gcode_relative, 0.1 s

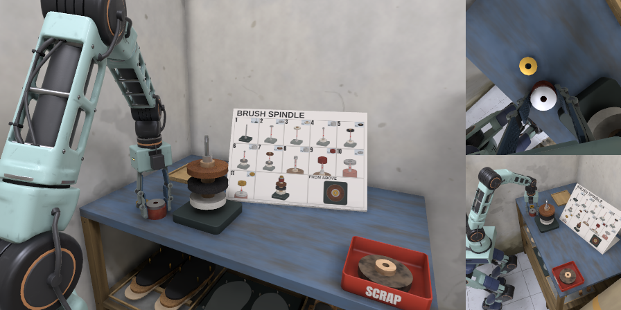R 366 319 27, 1 0 -100, 100 -6 1, 56. Base. Camera 22 -424 443, 61 72 -31, 76 -65 0

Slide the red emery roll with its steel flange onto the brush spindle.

G91 G1 X0.0 Y0.4 Z3.0 A0.0 B0.0 C0.0 S52.3
